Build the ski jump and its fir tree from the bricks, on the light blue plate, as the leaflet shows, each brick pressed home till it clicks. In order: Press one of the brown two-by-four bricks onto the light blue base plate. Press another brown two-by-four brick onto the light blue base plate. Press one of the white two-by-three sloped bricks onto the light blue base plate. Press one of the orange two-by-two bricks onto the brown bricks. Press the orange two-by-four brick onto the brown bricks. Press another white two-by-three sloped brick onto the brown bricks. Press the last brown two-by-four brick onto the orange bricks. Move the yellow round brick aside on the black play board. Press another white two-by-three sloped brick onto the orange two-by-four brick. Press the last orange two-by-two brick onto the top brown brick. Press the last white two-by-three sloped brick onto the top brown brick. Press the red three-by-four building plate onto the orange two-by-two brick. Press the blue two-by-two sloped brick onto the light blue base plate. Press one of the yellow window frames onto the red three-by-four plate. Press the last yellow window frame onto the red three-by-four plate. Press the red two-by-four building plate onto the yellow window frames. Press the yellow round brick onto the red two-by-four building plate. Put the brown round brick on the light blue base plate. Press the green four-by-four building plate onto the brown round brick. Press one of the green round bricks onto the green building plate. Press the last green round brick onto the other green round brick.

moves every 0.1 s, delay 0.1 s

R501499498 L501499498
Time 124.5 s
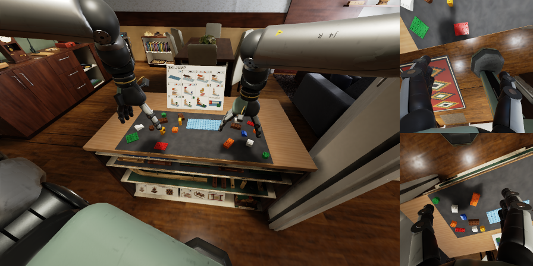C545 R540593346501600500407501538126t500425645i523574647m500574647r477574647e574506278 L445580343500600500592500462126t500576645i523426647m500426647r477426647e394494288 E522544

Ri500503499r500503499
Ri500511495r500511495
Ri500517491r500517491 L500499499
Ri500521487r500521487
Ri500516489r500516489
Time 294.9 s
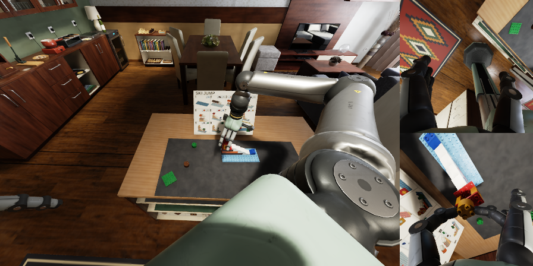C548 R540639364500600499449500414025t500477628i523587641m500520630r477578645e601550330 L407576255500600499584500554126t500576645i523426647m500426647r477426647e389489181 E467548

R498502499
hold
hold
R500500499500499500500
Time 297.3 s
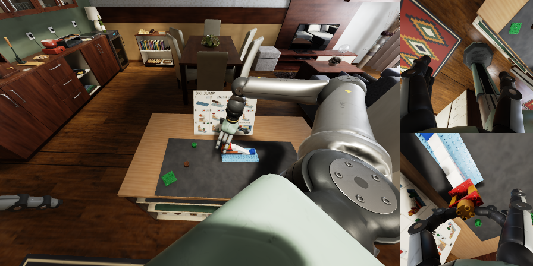C548 R538643364500600500451500413026t500477628i523587641m500520629r477578645e600551331 L407576255500600499584500554126t500576645i523426647m500426647r477426647e389489182 E467548

Rt500500499m500499500
R501501498t500499500m500499500
Rt500499500m500500499
Rt500499500m500500499
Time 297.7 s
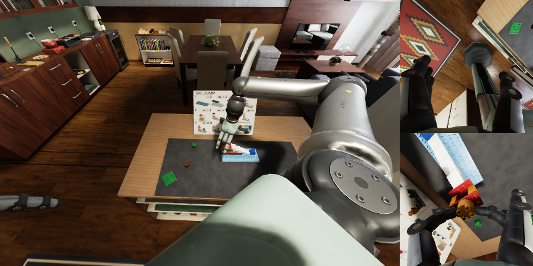C548 R538643364500600500451500413029t500475627i523587641m500522629r477578645e600551331 L407575255500600499584501554126t500576645i523426647m500426647r477426647e389489181 E467548

Rt500497501m500502500
Rt500495501m500503500
Rm500503501
Rt500498499i500502499m500503500r500503499
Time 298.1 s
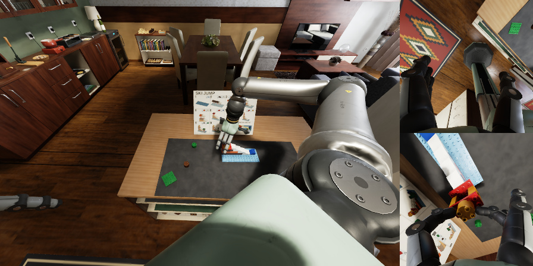C548 R538644364500600500451500413035t500472628i523587641m500524629r477578645e600551331 L407575255500600499584501554126t500576645i523426647m500426647r477426647e389489181 E467548

Rt500501500i500508494m500502501r500513493
Rt500501501m500502501r500516491
R500497499t500500501i500507495m500502501r500515490
R500488499t500497501i500509493m500504501r500512491
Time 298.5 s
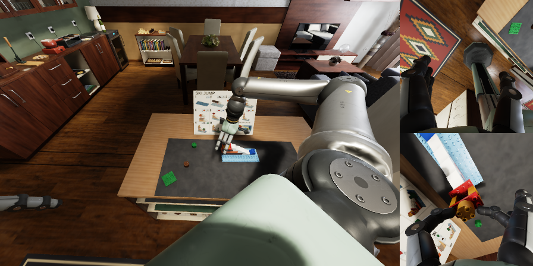C548 R538643364500600500451500413037t500472628i523595636m500526630r477593637e600551330 L407575255500600499584501554126t500576645i523426647m500426647r477426647e389489181 E467548

R498477498500499500500i500507494r500509493
R489472494500495500500e494487504
R478475490500489500500i500503497m500501500e484483510
R462489485500481500500t500499500r500501499e473480517
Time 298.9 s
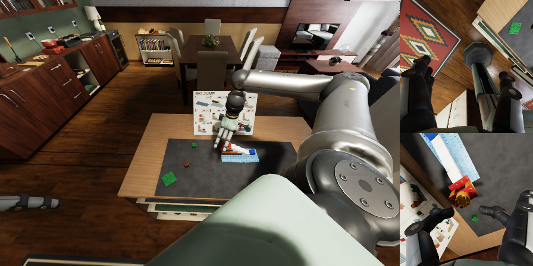C548 R533634362499600500458500409043t500469629i523599632m500529631r477602630e598548332 L407576255500600499584501554126t500576645i523426647m500426647r477426647e388489182 E467548

R449504480500475499500e460482524
R446512480500473499500e454490525
R446517479500473500500
R448522479500474501500
